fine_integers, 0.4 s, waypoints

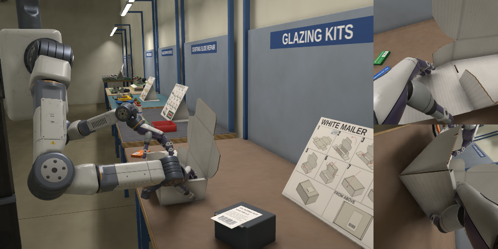R 459 -301 25, 62 3 -79, 23 95 22, 4, tips 14 39 122, 21 58 124, 4 59 124, -13 59 121, -27 60 109. L 483 6 95, -6 -41 -91, -99 16 0, 96, tips 16 12 123, 21 -106 124, 4 -106 125, -12 -107 121, -28 -105 102. Base. Camera -102 -1285 480, 48 86 -18, 87 -49 -3
45949,-30136,2533,3830,24534,1802,398,1398,3948,12247,2065,5826,12378,435,5867,12415,-1302,5897,12143,-2727,5965,10923,48283,641,9502,18077,-21221,4016,9600,1566,1170,12322,2148,-10624,12401,387,-10645,12543,-1232,-10711,12125,-2776,-10475,10194,0,0,0

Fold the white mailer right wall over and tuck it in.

46027,-29861,2344,3079,24783,-281,0,1722,6045,11364,1985,4986,12050,463,5341,12201,-1255,5571,12031,-2710,5891,10909,48325,-142,9931,17089,-22211,3812,9600,1499,1073,12421,2148,-10424,12501,387,-10439,12550,-1232,-10414,12124,-2789,-10271,10297,0,2,4
